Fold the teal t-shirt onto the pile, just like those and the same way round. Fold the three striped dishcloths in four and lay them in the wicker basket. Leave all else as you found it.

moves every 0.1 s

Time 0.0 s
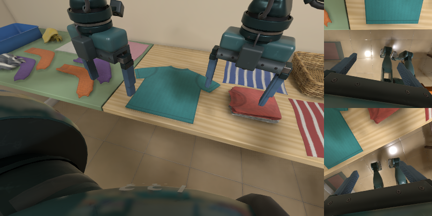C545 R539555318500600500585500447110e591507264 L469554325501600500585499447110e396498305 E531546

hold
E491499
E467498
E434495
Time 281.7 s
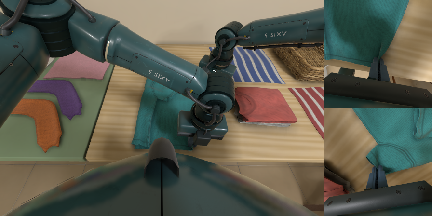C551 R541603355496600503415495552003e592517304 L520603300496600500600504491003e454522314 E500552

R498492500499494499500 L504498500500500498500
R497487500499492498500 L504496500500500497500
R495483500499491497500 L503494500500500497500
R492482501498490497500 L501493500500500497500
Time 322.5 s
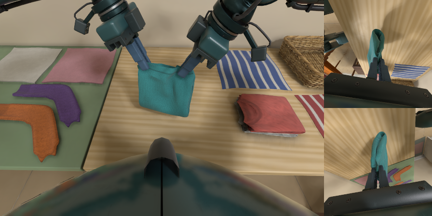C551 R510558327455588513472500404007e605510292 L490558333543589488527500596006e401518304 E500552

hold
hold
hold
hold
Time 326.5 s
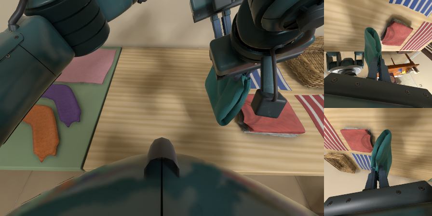C551 R538548313531582548407536498007e593481280 L539548336534583455593464503006e466520311 E500552

R504499499500505498500 L508500499500505498500
R503500499500504499500 L506500499500503499500
L503500500500502499500
hold
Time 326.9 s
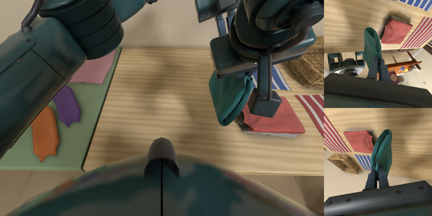C551 R539548313534582546407537502007e592480280 L541548335533582454593462499006e472519308 E500552

hold
hold
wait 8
B500497500
B500492500
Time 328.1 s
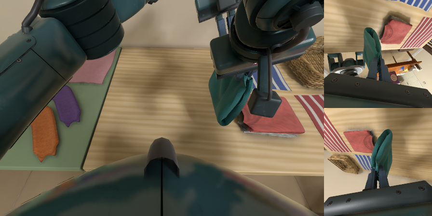C551 R539548313534582546407537502007e592480280 L541548335533582454592462499006e472519308 E500552

B500487500
B500483499
B500479499
B499476500
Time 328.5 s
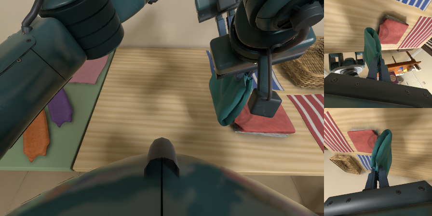C551 R539548313534582546407537502007e591480280 L541548335533582454593462499006e471519308 E500552

L501500499 B499472500
B500469499
B500467499
B500465499
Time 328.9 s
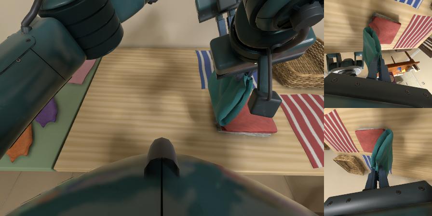C551 R539548313534582546407537502007e590480280 L541548335533582454593462499006e470519308 E500552

B499463500
B499462499
B500461499
B500461499
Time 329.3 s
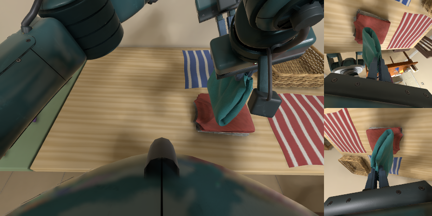C551 R539548313534582547407537502007e590480280 L541548335533582454593462499006e470519308 E500552

B500462500
B499464499
B499465499
B500467499
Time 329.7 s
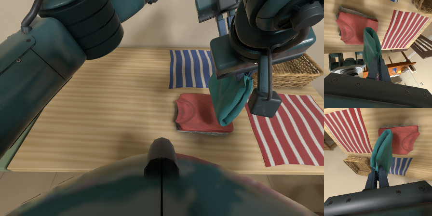C551 R539548313534582546407537502007e592480280 L541548335533582454593462499006e472519308 E500552

B500469500
B500473500
B500476500
B500480499
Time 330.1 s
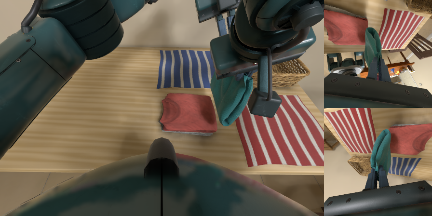C551 R539548313534582547407537502007e591480280 L541548335533582454593462499006e471519308 E500552

B499484499
B499489500
B500493500
hold
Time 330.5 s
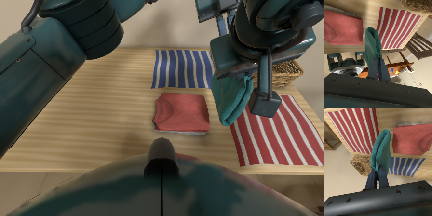C551 R539548313534582547407537502007e592480280 L541548335533582454593462499006e472519308 E500552

hold
hold
hold
hold
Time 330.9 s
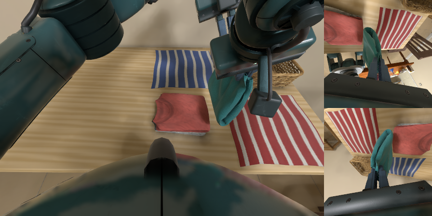C551 R539548313534582546407537502007e592480280 L541548335533582454593462499006e472519308 E500552

hold
hold
hold
hold
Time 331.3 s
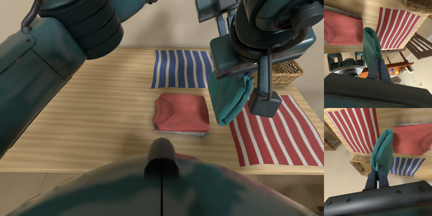C551 R539548313534582546407537502007e592480280 L541548335533582454593462499006e472519308 E500552

hold
hold
hold
hold
